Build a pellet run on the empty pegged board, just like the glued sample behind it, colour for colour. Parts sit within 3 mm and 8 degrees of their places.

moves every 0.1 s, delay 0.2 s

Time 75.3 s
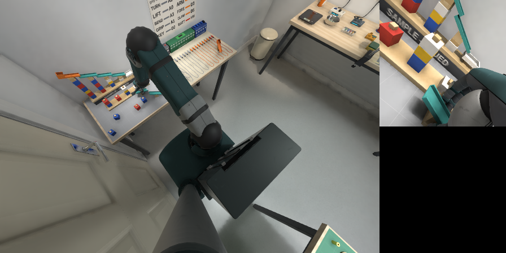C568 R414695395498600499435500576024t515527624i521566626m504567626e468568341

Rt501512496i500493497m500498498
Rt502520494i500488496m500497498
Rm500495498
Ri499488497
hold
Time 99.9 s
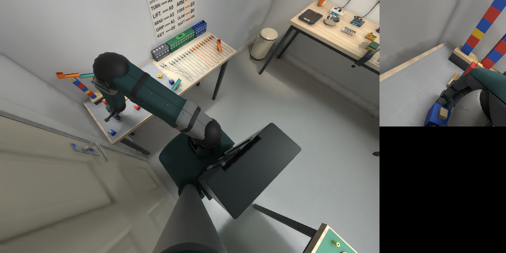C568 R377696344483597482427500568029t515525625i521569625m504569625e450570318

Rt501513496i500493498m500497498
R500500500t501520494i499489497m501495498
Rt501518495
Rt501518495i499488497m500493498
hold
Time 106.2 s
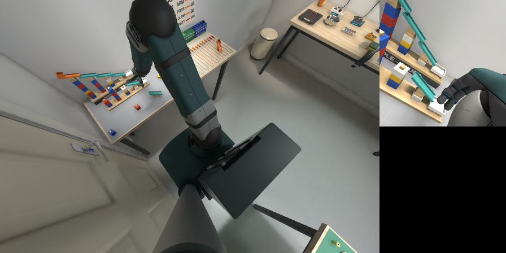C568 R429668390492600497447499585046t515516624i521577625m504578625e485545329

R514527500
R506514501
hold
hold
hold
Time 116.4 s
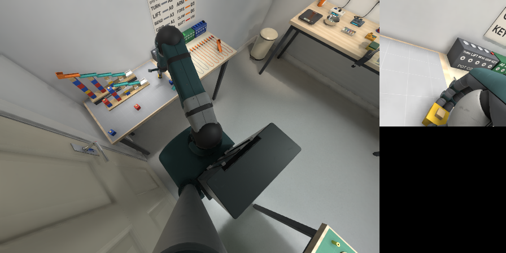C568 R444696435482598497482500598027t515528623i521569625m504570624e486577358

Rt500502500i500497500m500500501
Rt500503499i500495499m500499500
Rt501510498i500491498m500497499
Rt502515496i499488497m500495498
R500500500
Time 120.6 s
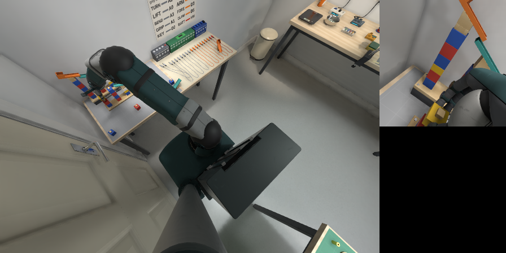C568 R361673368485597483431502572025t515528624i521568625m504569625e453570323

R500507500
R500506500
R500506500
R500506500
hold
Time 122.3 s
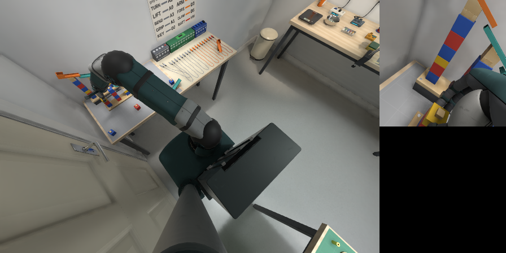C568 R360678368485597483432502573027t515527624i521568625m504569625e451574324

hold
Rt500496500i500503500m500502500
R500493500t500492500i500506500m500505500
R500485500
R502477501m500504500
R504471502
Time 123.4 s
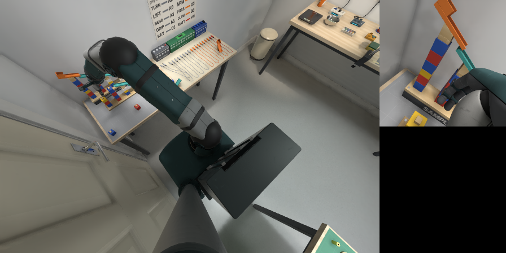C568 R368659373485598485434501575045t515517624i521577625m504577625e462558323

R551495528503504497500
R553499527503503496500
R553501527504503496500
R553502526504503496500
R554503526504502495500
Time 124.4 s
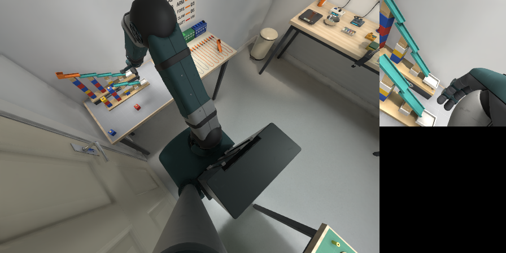C568 R424657401496600499442499582045t515517624i521577625m504577625e486545329

R554514523503503495500
R553519522503504495500
R551524522502504495500
R545532520501504496500
R538540517501504497500
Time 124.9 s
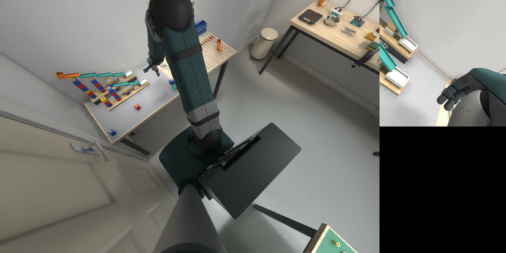C568 R452665413506600505447499585045t515517624i521577625m504577625e494547337

R526538511501503499500
R514531506501502500500
R506519502
hold
hold
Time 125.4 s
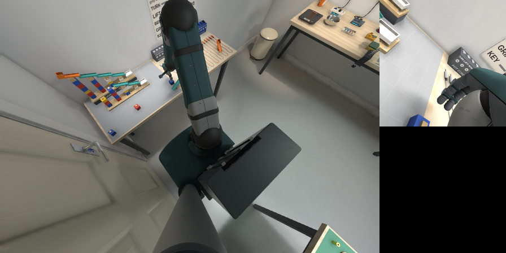C568 R467683419509599505452500588045t515517624i521577625m504577625e495557348

hold
R501509501t500503500i500497500m500497500
R501517501500500500500t500504500m500499500
R501520501t500503500m500498500
R501518500t500505500i500497500
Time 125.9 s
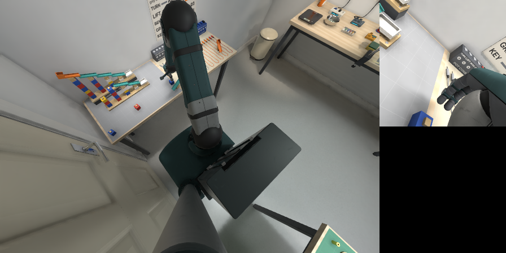C568 R467686419510599505452500588043t515518624i521576625m504576625e495559350

R500515500t500503500i500497500m500496500
R500512500499502501500i500497500
R501506501497511507500t500505499i500496499m500498500
R503502501495520513500t500501500i500499500m500498500
R503501501495524516500t500505499i500496499
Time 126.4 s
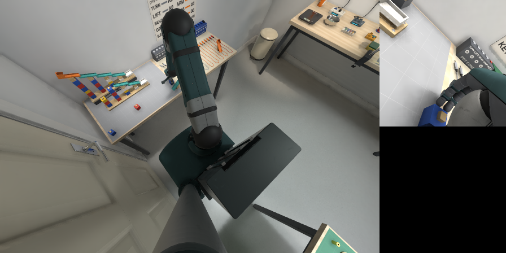C568 R467694419509599505453500588035t515522624i521572625m504572625e494564353

R503501501496523516500t500498501i500502501m500501501
R503501501498521515500t500506500i500497500m500499500
R504502500499519515500t501512498i500493499m500496499
R503502499500516513500t500498500i500501500m500499500
R502502499500513510500t500501500i500499500
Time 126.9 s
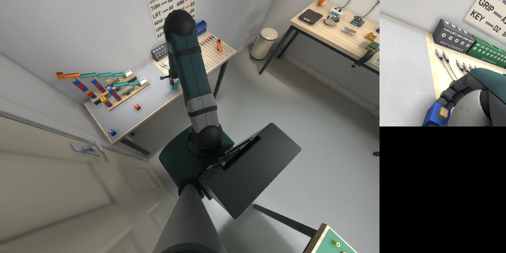C568 R467695419479598499496500600029t515526624i521569625m504571625e496565355

R502502499500507506500t500508499i500494499m500497500
R501501500t501517496i500489498m500495499
Rt501518495i499488497m500494498
Rt501519495i499487497m501493498
Rt502519494i499487496
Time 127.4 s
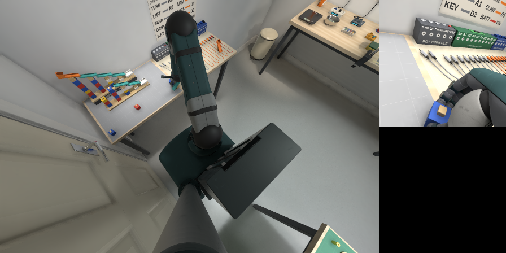C568 R468696419467594504511500599025t515528624i521567625m504569625e496566356

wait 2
R500490500
R499478500
R495465498500499500500
R489456495500498500500
R479452491500495500500
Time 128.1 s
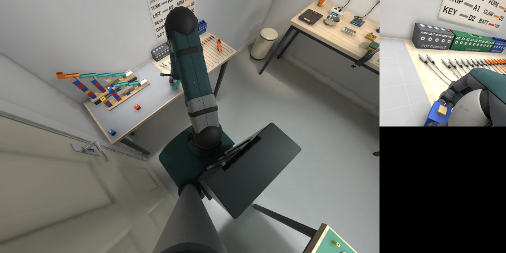C568 R467687419467594504510500599025t515528624i521567625m505569625e497560351

R468452487500493500500
R458459483500491500500
R451466480500489500500
R447474478500488500500
R444479477499488500500
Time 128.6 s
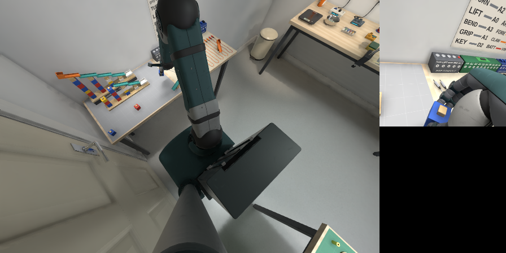C568 R449664411467594500496499600025t515528624i521567625m505569625e494545335

R442484476499488500500
R440487475500488500500
R440491474500488500500
R441493474500488500500
R441495473500489501500
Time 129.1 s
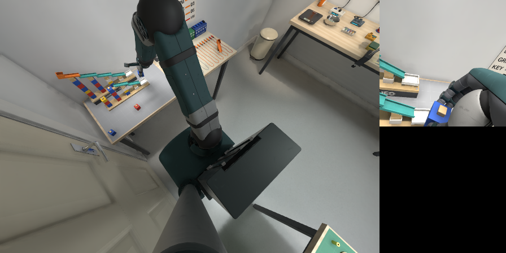C568 R419655399468595492474500596025t515528624i521567625m505569625e485544328

R441497472500489501500
R442498471500489500500
R442499471500489501500
R443502470500490501500
R444505469500490501500
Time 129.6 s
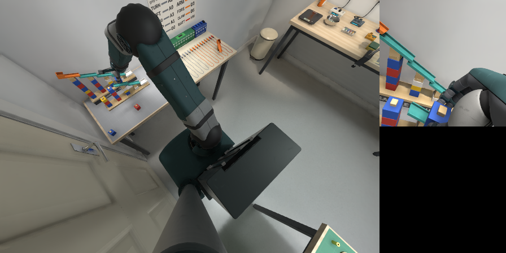C568 R388653384471595485454500589025t515528624i521567625m505569625e473550324

R446512469500491501500
R451520471500492501500
R466526479500494501500
R482527488500497501500
R493517495500499501500
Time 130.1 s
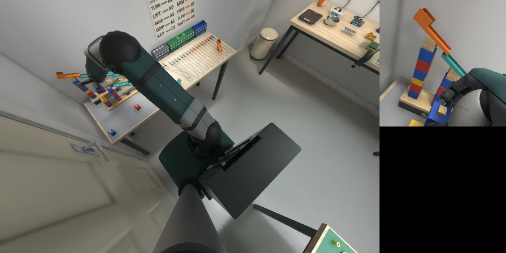C568 R362661369474595481441500580025t515528624i521567625m505569625e458562322

hold
hold
R501500500
R500501500
R500505500
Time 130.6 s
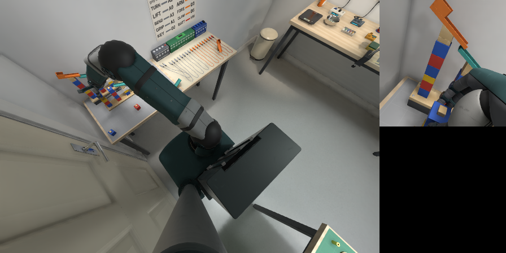C568 R360666368473594481440499580025t515528624i521567625m505569625e456565322

R501510499
R501511500
R500510500
R500508500
R500506500
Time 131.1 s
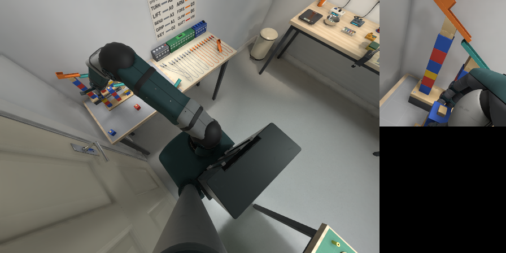C568 R360670368473594481440499580025t515528624i521567625m505569625e455567323

R500506500
R500506500
hold
hold
Rt501514496i500490498m499495499
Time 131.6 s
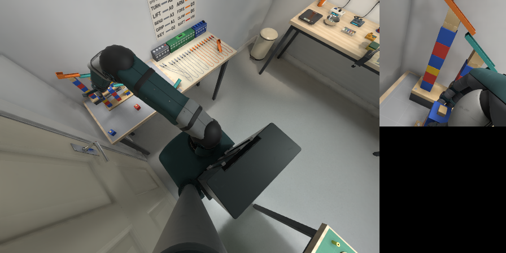C568 R360673368473594481440499580025t516528624i521568625m504569625e454569323

Rt500505499i500497499m500498499
Rt500499500i500501500m500501500
R500502500t500497500i500503500m501503500
Rt500497500i500503500m500503500
hold
Rt500497500m500499500
Rm500499500
R500498501t500493500i500505500m500504500
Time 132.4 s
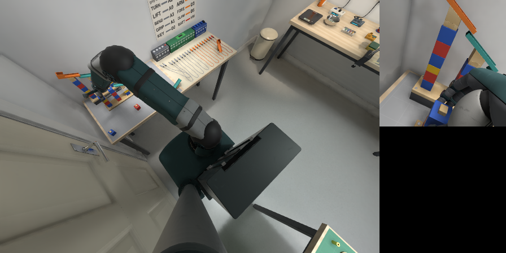C568 R360673368473594481440499580033t515524624i521571625m504572625e454569323

R500490501t500493500i500506500m500506500
R501481500
R504475499
R509473500501500499500
R527478500501500498500
R546486499502500497500
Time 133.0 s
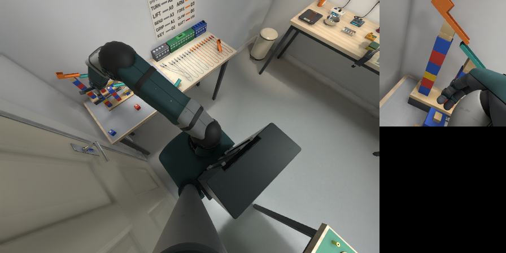C568 R361665368473594481440499580046t515517624i521577625m504578625e458562321

R557495498503499496500
R561504496504498494500
R560513494504497494500
R558521492503497494500
R550534493503498494500
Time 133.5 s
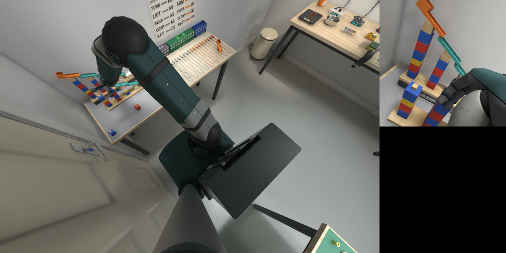C568 R388661367479597486438498579046t515517624i521577625m504578625e472548319

R539544494502498495500
R524543496
R511534498501499498500
R504519499
R501506500
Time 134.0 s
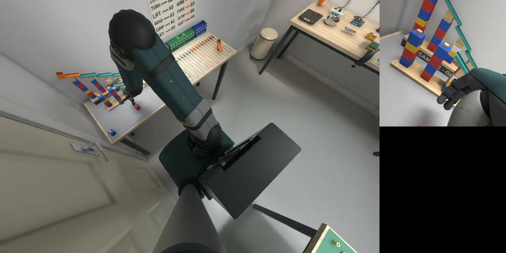C568 R409680363487599490436500577046t515517624i521577625m504578625e469552324

hold
hold
R501509501t500503500i500499500m500499500
R501518501t500509499i500495499m500497499
R501522501t500504500i500498500m500499500
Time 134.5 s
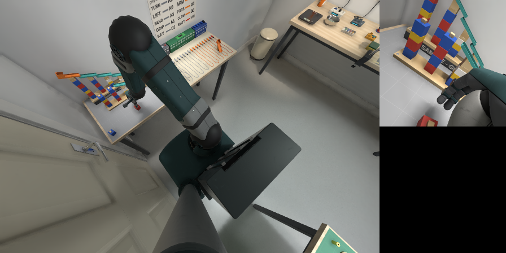C568 R409684363488599490435500576046t515517624i521577625m504578625e469553325

R501520501t500509499i500494500m500497500
R501516500t500500501i500497501m500496501
R500512500499502501500
R501507501496508505500t500501500i500498500m500499500
R502503501494514509500t500499500i500499500m500498500
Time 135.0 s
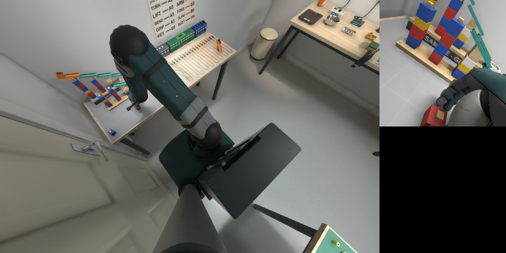C568 R410694363488599490436500577033t515524624i521571625m504573625e463562329

R503502501494515510500
R502501501495512509500t500504500i500495500m500495500
R501501501497507505500t500504500m500495500
Rm500495500
Rm500499499
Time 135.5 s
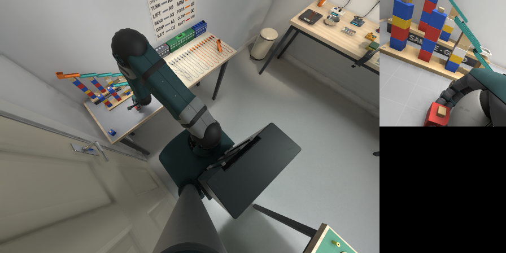C568 R410696364470594485454500589029t515525624i521568626m505570626e463563331

Rt501511497i500493498m500497498
Rt501518495i499489497m500495498
Rt501519494i499488496m500494498
Rt501519495i499487496m500493498
hold
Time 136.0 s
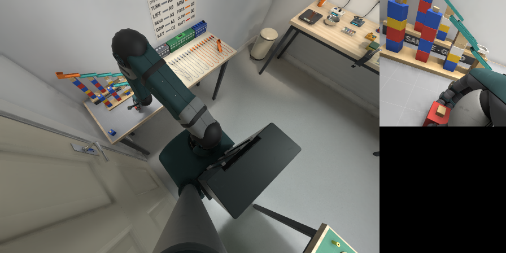C568 R410696364470594485454500589025t515527624i521566625m504568625e463564331

hold
R500491500
R499480499
R496469497500499500500
R490461496500497500500
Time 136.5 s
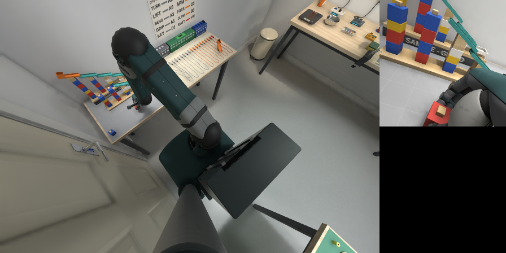C568 R410692364470594485454500589025t515527624i521566625m504568625e465560329

R480456496501496499500
R471455497501495499500
R461458499501494499500
R454464502501494499500
R449472505500495500500
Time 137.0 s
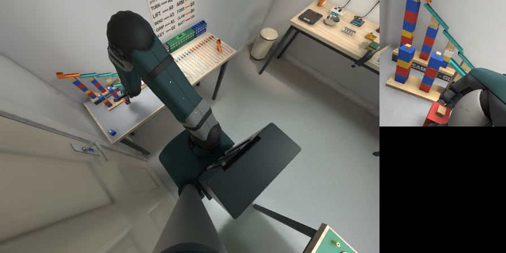C568 R397669363472595484447499585025t515527624i521566625m504568625e471548320

R447478508500495500500
R445485509501495500500
R446490509501496501500
R456496508500498501500
R469500506500499501500
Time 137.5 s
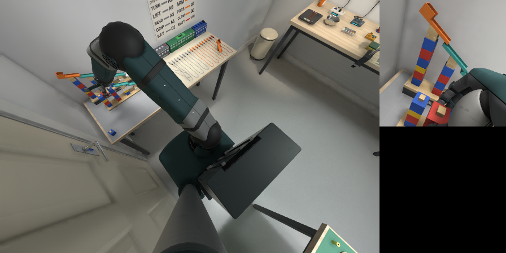C568 R369658366475595482439499580025t515527624i521566625m504568625e462556320

R484501503500499501500
R495501501
hold
hold
R500505500
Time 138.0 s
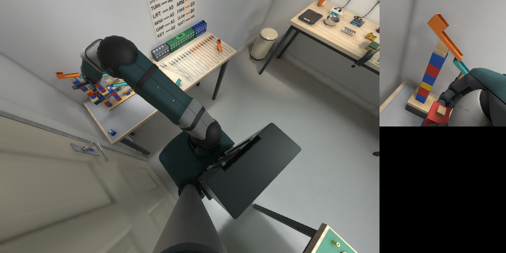C568 R360658368475595481438499579025t515527624i521566625m504568625e458561321

R499510500
R499511500501499500500
R499509500
R500507500
R501507500
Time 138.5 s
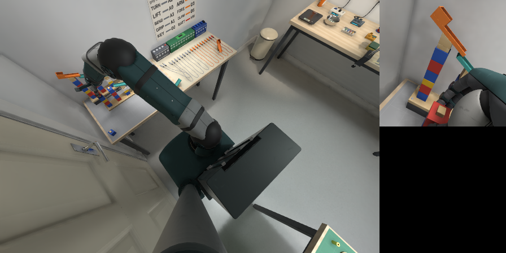C568 R360663368475595482438498578025t515527624i521566625m504568625e457564322

R501507500
R500506500
hold
hold
Rt501514496i500490497m500495499
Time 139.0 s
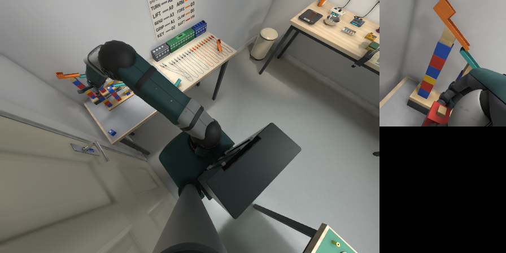C568 R360665368475595482438498578025t515527624i521566625m504568625e456565322

Rt500505499i500497499m500498500
Rt500499500i500501500m500501500
Rt500497500i500503500m500503500
Rt500496500i500504500m500504500
hold
Ri500503500m500501500
hold
R500499500t500495500i500506500m500505500
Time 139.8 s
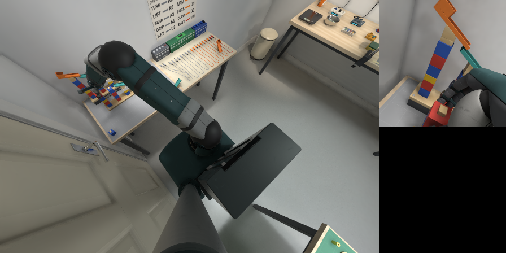C568 R360666368475595482438498578034t515522624i521571625m504572625e456565322

R500491500t500483500i500517500m500517500
R501482501t500476500i500524500m500523500
R506479503500501500500m500519500
R514483507500502500500
R527490515500504500500
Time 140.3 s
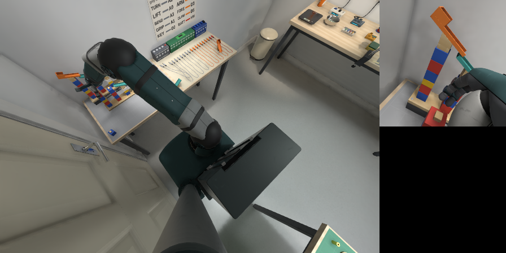C568 R361660369474595482438498579077t515501625i521594626m504593626e458562321

R541497522501505499500
R550503525501506498500
R553506526501506497500
R554508525502505497500
R555509525503505496500
